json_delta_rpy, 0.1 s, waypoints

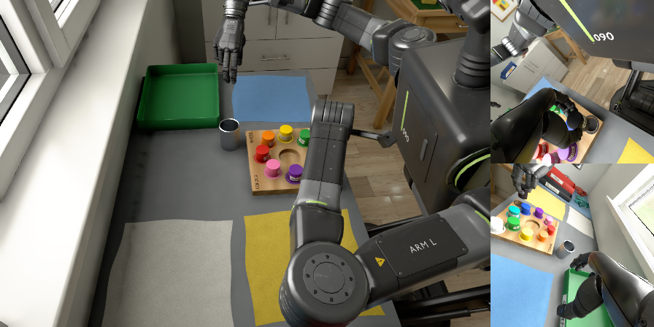R 490 -360 143, 0 0 -100, 26 97 0, 78, tips 15 0 124, 24 93 126, 6 94 126, -10 40 66, -21 39 59. L 261 -51 98, 0 0 -100, 39 92 0, 26, tips 15 -24 124, 23 -66 126, 6 -62 125, -10 -43 56, -22 -42 51. Base. Camera 476 502 687, -1 -67 -74, -100 1 0

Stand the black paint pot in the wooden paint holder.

{"right": {"position": {"x": 0.5, "y": 0.1, "z": 0.0}, "rotation": {"roll": 0.3, "pitch": -0.2, "yaw": 0.2}, "thumb": {"thumb_x": 0.1, "thumb_y": 0.1, "thumb_z": 0.0}, "index": {"index_x": 0.2, "index_y": -0.7, "index_z": -0.1}, "middle": {"middle_x": -0.1, "middle_y": -0.8, "middle_z": 0.0}, "ring": {"ring_x": -0.1, "ring_y": 0.2, "ring_z": 0.0}, "little": {"little_x": 0.1, "little_y": 0.6, "little_z": -0.8}}, "left": {"position": {"x": -7.0, "y": 2.1, "z": -27.5}, "rotation": {"roll": 0.1, "pitch": 0.3, "yaw": 0.3}, "grip": 0.12, "thumb": {"thumb_x": 1.7, "thumb_y": -12.6, "thumb_z": -2.9}, "index": {"index_x": -1.2, "index_y": 9.4, "index_z": -2.5}, "middle": {"middle_x": -0.1, "middle_y": 4.3, "middle_z": -1.5}, "ring": {"ring_x": -0.2, "ring_y": 0.5, "ring_z": 0.3}, "little": {"little_x": 0.7, "little_y": 0.9, "little_z": 0.7}}}
